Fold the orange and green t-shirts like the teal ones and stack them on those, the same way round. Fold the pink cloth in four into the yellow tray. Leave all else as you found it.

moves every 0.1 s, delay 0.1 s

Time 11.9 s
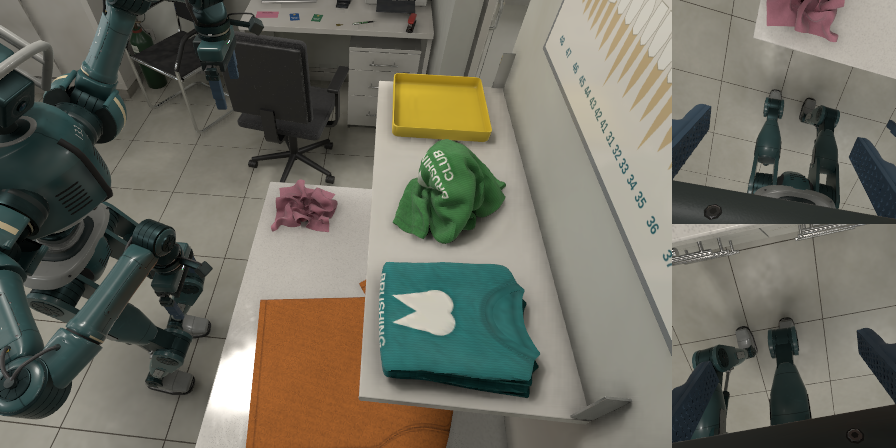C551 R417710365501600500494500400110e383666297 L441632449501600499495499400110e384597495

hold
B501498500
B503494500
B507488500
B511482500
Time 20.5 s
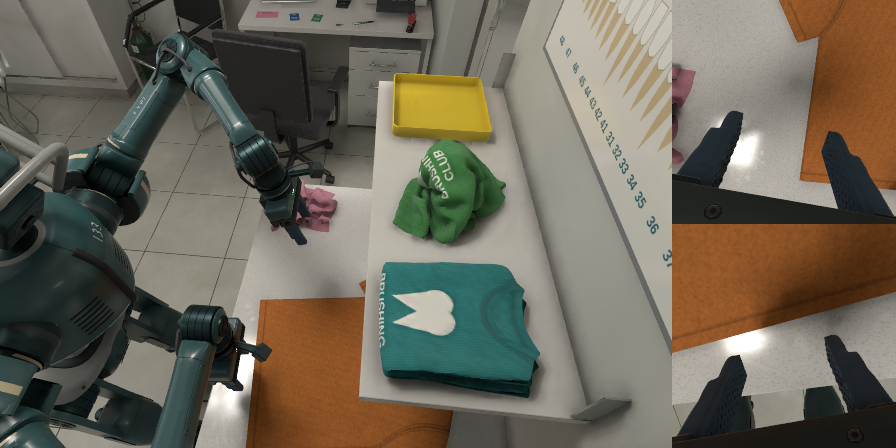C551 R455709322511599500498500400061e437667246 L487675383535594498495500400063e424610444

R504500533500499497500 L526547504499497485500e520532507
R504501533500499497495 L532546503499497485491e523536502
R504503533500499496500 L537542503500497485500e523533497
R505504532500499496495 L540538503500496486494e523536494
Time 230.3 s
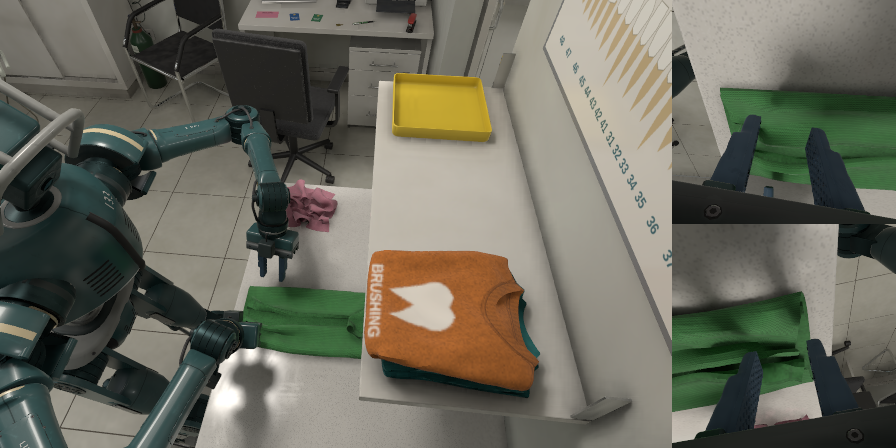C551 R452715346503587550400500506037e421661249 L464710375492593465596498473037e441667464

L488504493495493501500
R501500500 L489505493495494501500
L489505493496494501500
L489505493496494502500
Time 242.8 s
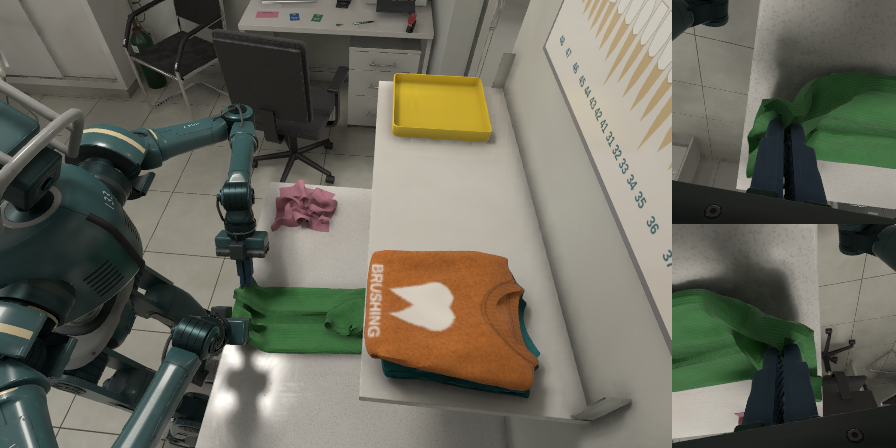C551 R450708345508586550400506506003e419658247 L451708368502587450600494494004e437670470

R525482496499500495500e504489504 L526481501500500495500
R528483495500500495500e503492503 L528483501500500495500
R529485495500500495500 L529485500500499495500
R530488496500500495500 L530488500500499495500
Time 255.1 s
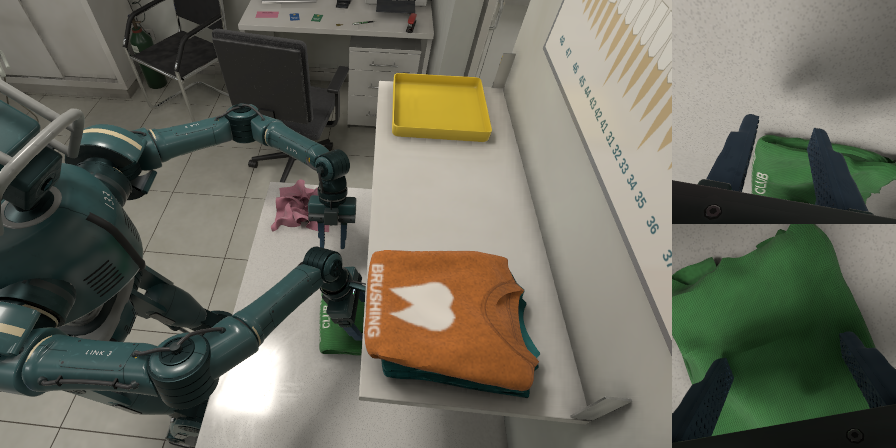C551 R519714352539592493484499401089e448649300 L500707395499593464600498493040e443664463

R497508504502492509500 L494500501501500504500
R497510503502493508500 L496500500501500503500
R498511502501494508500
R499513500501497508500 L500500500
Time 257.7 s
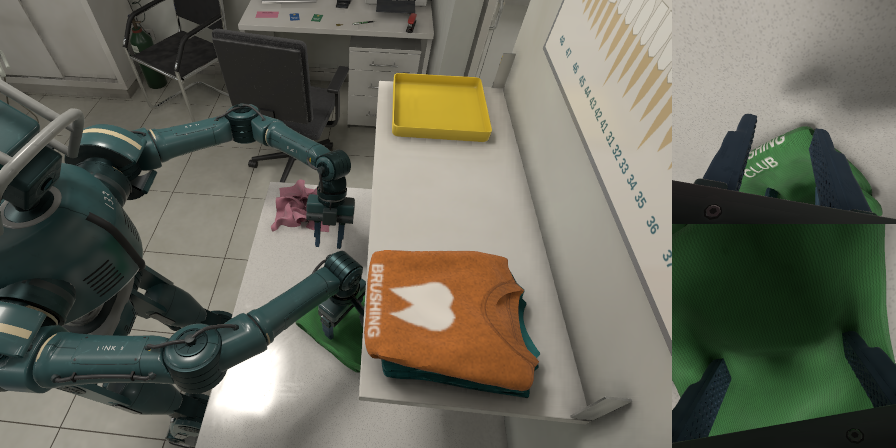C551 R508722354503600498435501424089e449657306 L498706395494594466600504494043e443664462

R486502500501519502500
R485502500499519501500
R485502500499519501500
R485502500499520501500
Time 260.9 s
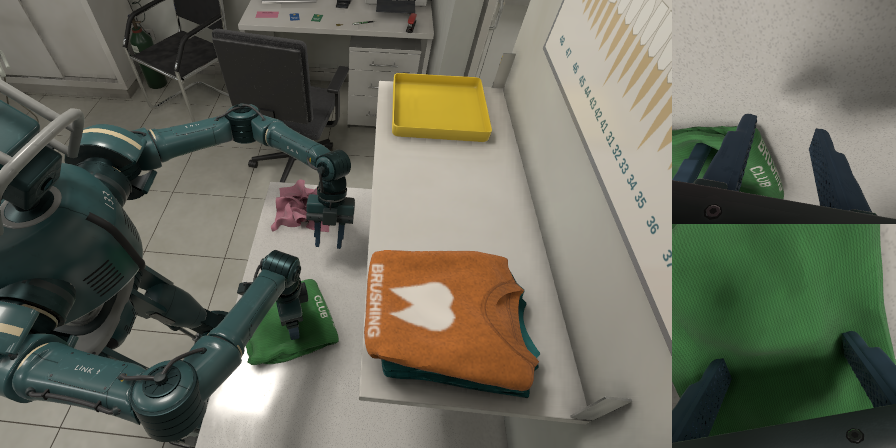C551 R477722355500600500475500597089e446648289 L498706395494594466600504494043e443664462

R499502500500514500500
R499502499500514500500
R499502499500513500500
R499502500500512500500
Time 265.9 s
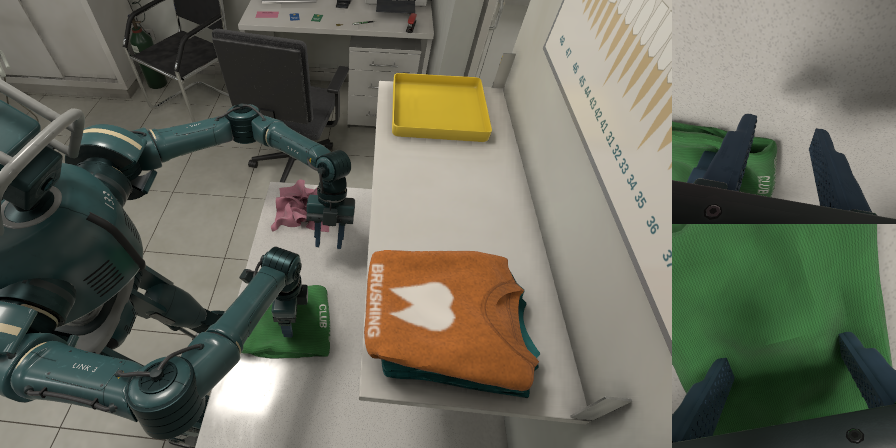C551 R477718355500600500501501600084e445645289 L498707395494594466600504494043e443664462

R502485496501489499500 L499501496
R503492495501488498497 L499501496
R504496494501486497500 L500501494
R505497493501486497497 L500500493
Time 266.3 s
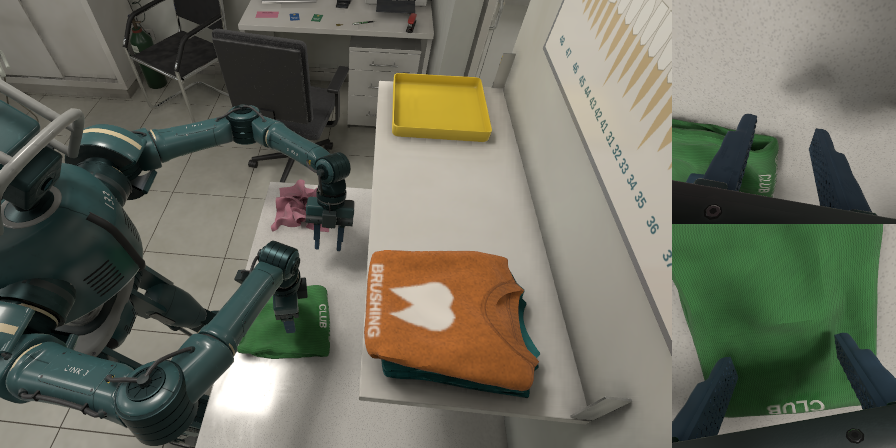C551 R478712353501600501485499599078e444642286 L498707393494594466600504494043e444664461

R506497491502485497500 L499500493
R507497490502485497496 L499500493
R507498490502484497500 L499501492
R508498490502484497497 L499501492
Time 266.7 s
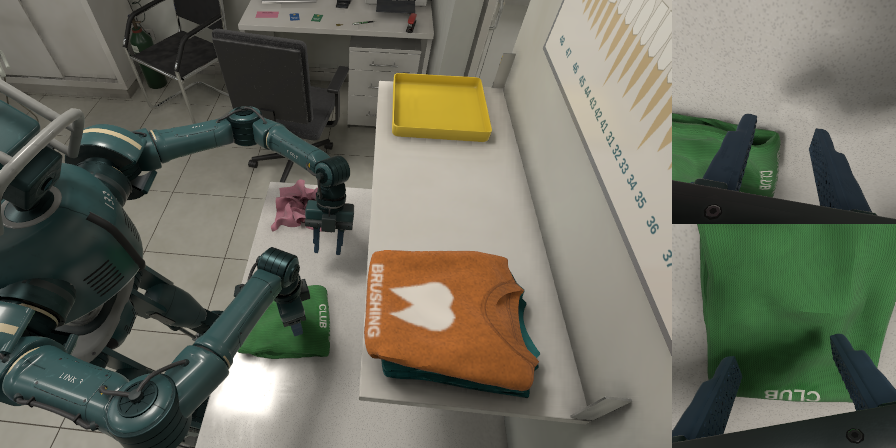C551 R480710350505600504464498593071e443642282 L497707390494594466600504494043e445664459

R509498489502483497500 L499501491
R509498489502483496496 L499501490
R510499490502483496500 L499502490
R510499491502482496496 L499502490
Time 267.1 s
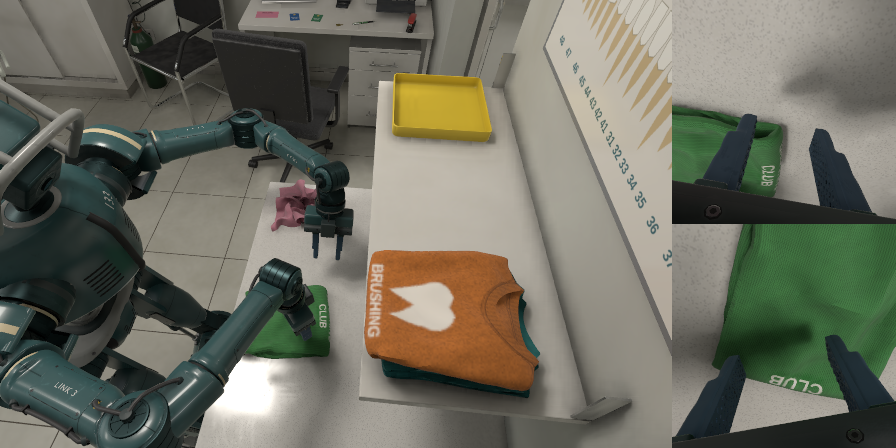C551 R484709345508599508442498582064e441644276 L497707387494594466600504494043e446664457

R510500493502482497500 L499501490
R509500494502483497497 L499501489
R508500495503483498500 L499502489500499500500
R508500497505483500497 L499502489500499501500
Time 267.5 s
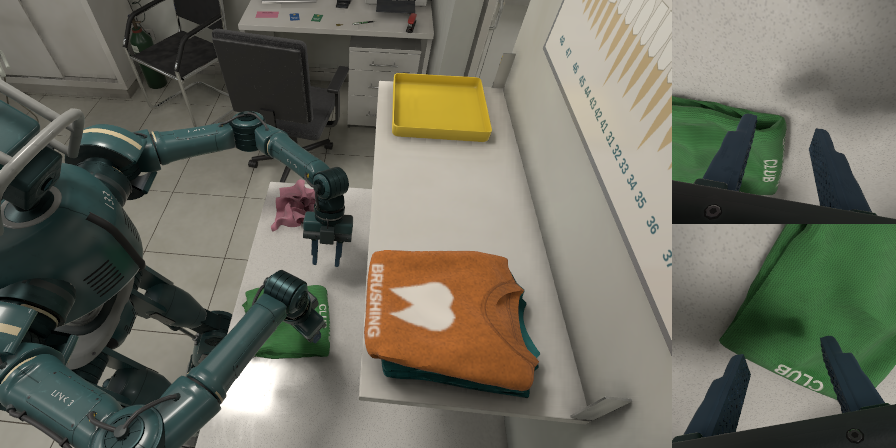C551 R488709342510599513423499564057e440646273 L497708382494594466600504494043e447664454

R507502498505483501500 L498503488500498502500
R508503498505484502497 L498503487500498502500
R507503498505484502500 L498504488500498502500
R507504498505484501497 L499504488500498502500
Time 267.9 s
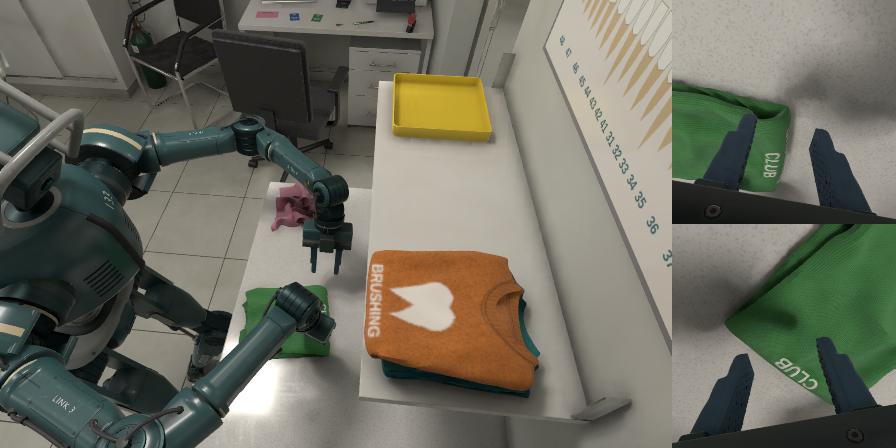C551 R491710341505598522410495544051e439650272 L496709377493594466600506496043e449665451

R506504498505485501500 L499505488500498502500
R506504499505486501500 L499505487500498502500
R506504499504487501500 L499505488500498502500
R506505499504488501496 L499504489
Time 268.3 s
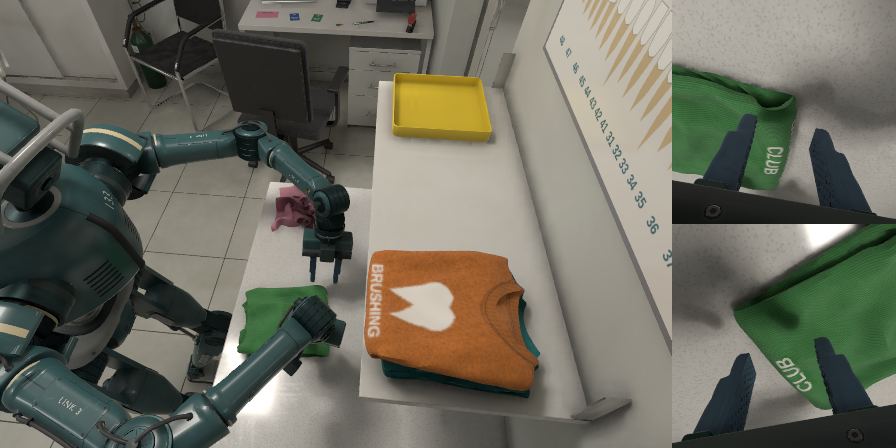C551 R494711341498596529403491523048e440654272 L496711372491594466600509499043e450666447

R506505500504488501500 L499504489500498501500
R505504500504489501500 L499504490500498501500
R504504500503491500500 L499504491
R503504500502492500500 L499503493500499501500
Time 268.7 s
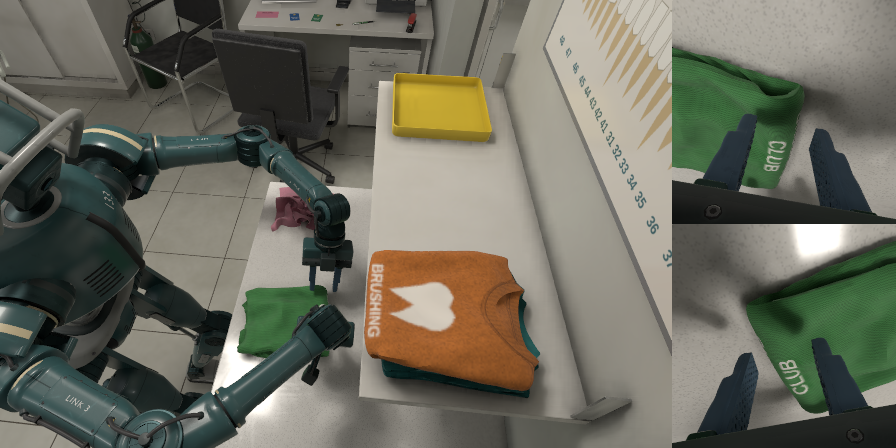C551 R496713340491594532401489507044e442658275 L495712368490594466599511502043e451667443

R502502500501495500500 L499502495
R501500500501498500497
R500500500500500500497
hold
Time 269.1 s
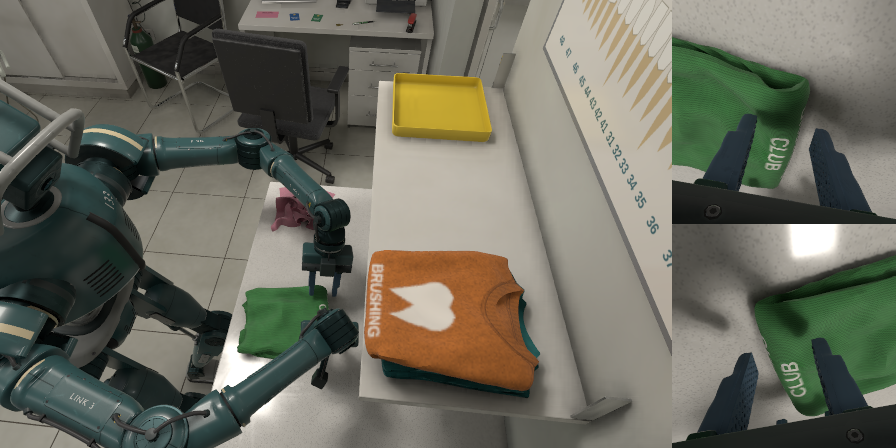C551 R497714340488593534401488497044e442659277 L495714365490593466599512503043e452667441

hold
hold
R500503500 L500503500
R500507500 L500507500
R501512500 L500512501
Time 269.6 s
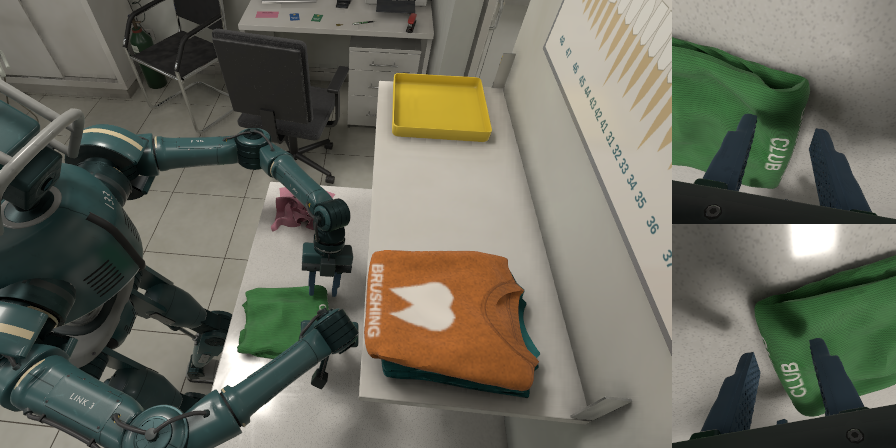C551 R497714340488593534401488497041e442659277 L495714365490593466599512503043e452667442

R501514500 L500514501
R500515499 L500515501
R500514499e499503500 L500515500
R500512499 L500513500
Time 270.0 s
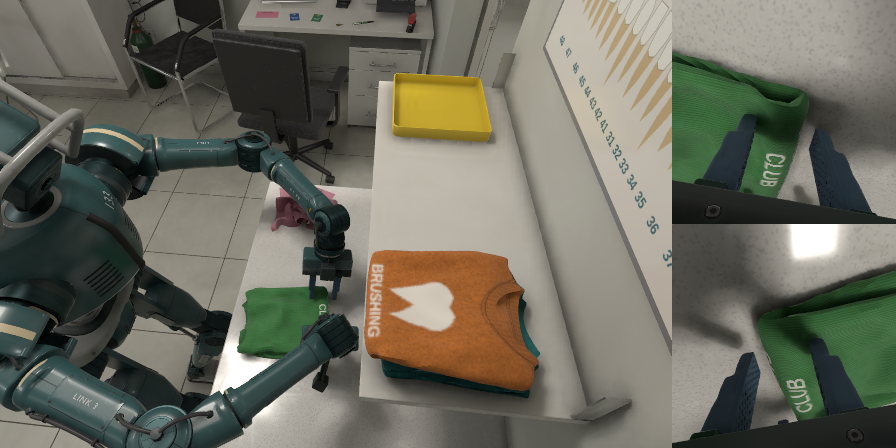C551 R497720340488593534401488497041e442662277 L495719366490593466599512503043e451670442

R500509500 L500509500
R500506500 L500505501
L500503500
hold
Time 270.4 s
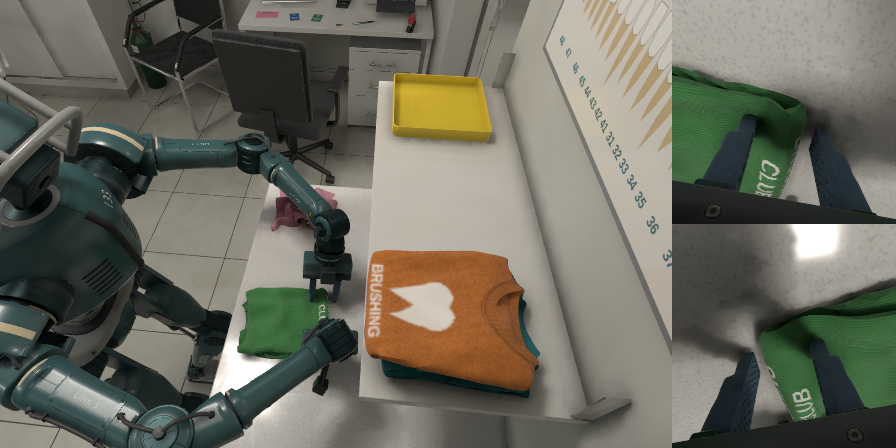C551 R497723340488593534401488497041e442662278 L495722366490593466599512503043e451671441

hold
R499502500500500500495 L499503500500500500493
R498502500500500500489 L498503500500500500487
R498502500 L497503500
R499502500500500500494 L498503500500500500490
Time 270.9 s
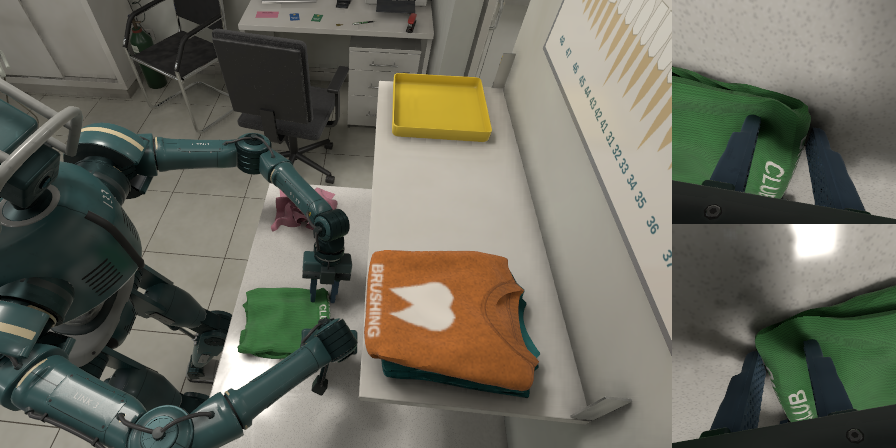C551 R496723340488593534401488497031e442663278 L494722366489593465599512503033e451671441

R498502500 L498503500
R498503499500500500493 L498504501500500500494
R498503499 L497504501
R498503499499500500493 L498504501501500500493
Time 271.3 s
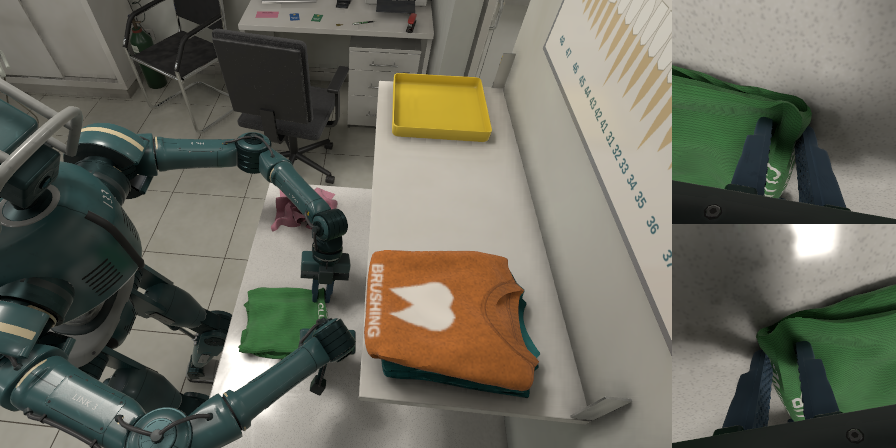C551 R496723340488593534401488497019e442662277 L493722365489593465599512502019e451671442

R497503499 L497504500
R497503499500500500495 L497504501501500500494
R497503499 L497504501
R497503500500500500495 L498504501500500500495
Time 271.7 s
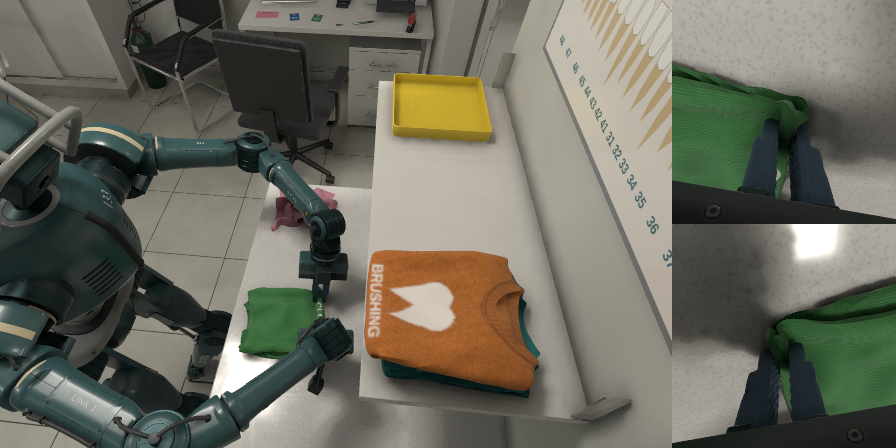C551 R495723340488593534401488497010e442662276 L493722365490593465599512502011e450671443

R497503500499500501495 L497504501500500500495
R497503499
L498504500
L498504500501500501500
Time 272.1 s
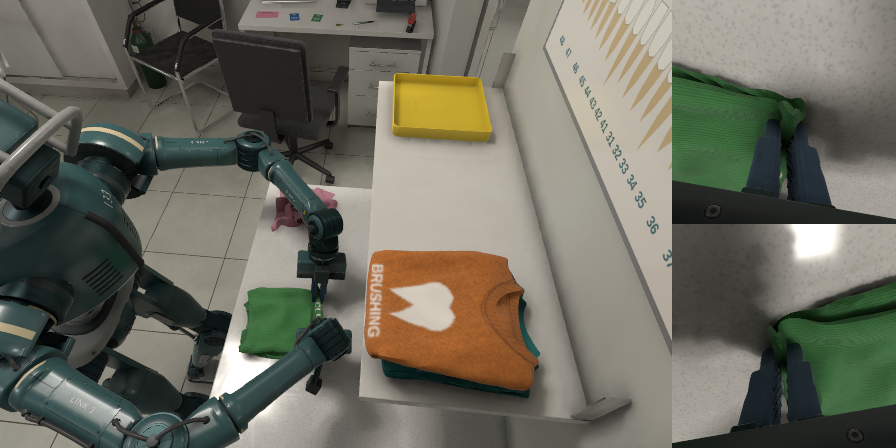C551 R494723340488593534401488497007e441662275 L492722366490593465599512502007e450671444

hold
hold
R498495499500501499500 L499496501501500499500
R497487499500501498500 L499488501501501498500
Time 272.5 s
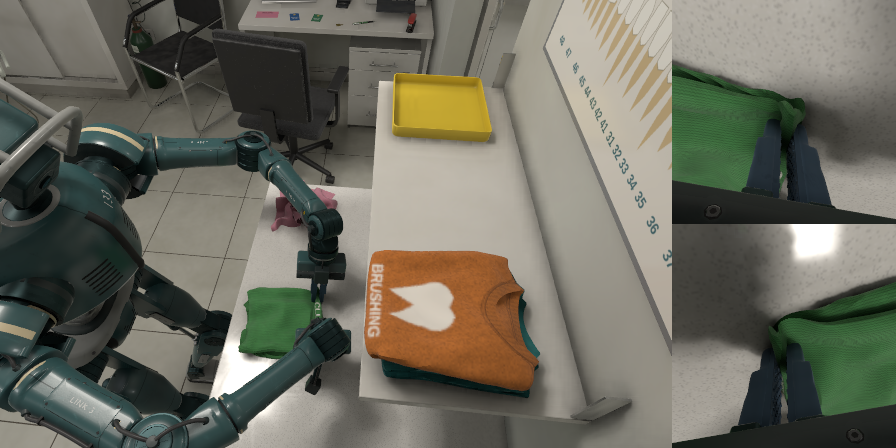C551 R494723340488593534401488497007e441662275 L491722365490593465599512503007e450671444

R496479499500501496500 L498480501500501496500
R495476499499501496500 L497476501500501495500
R494474499499501495500 L496473502500501495500
R492472500500501495500 L495472501500501495500
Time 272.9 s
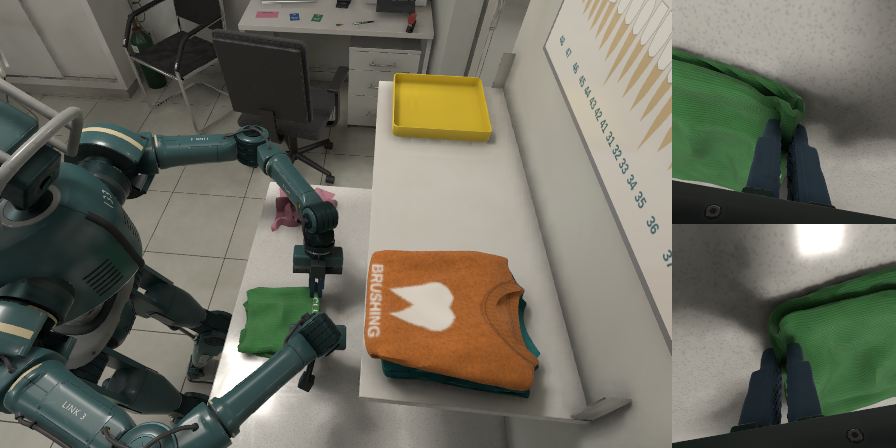C551 R492717340492594534400492499007e439658271 L491716366493594465600508502007e450668446

R489470500500501495500 L491470501500501495500
R486470500500501494500 L487469501500502494500
R483469500500501493500 L484468501500502493500
R481468500500501493500 L483468500500501493500
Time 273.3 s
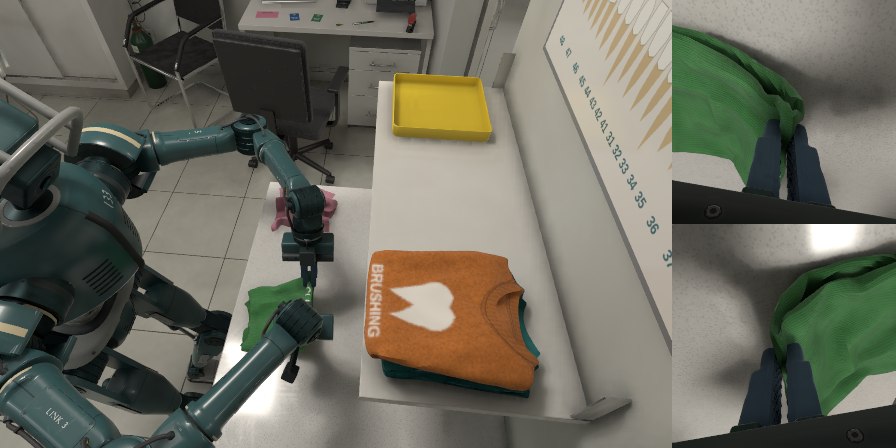C551 R488703340501594534400501500007e436652265 L487703366501594466600499500007e449662450

R482467500499501493500 L484466500500501493500
R485466500499501493500e489481490 L486465500500502493500
R490464500500501491500e489479492 L492463500500502491500
R495463499500501489500 L497462500500501489500
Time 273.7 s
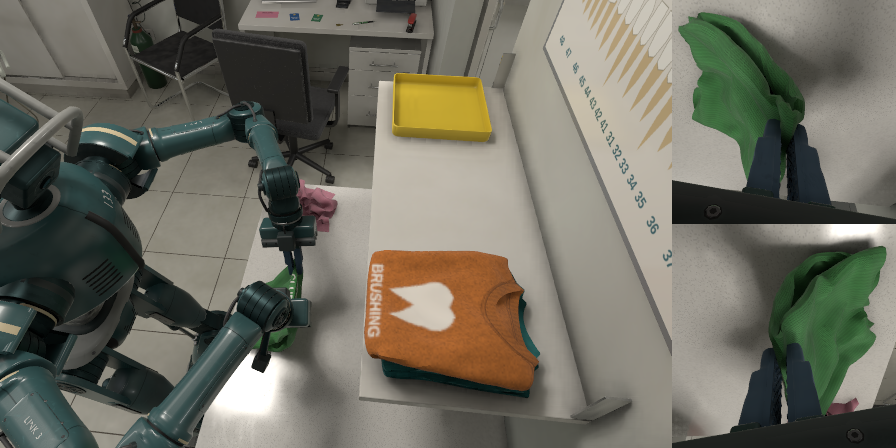C551 R480690340512593534401511502007e431645259 L480689366510593465599489498007e448655454

R498461499499501487500 L500461499499501487500
R499460499499502486500 L501460499499502486500
R500459500499502486500 L502459500499502485500
R501460499499501486500 L502460500500501485500
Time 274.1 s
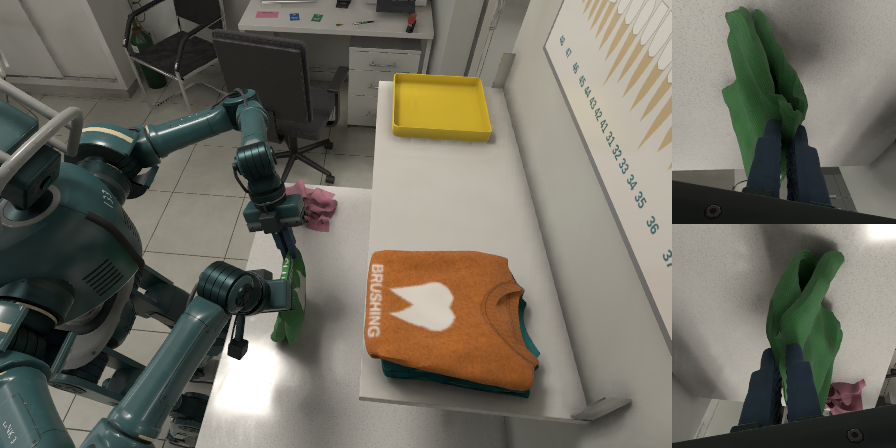C551 R479673340529590533404529504007e426637257 L479672366526590464596471496007e447647455

R502462499499501485500 L503462499499501486500
R502464499499501486500 L502464499499502486500
R503465499499501486500e492486499 L504465500499501486500
R505467499499501486500e492485500 L506467500499500486500
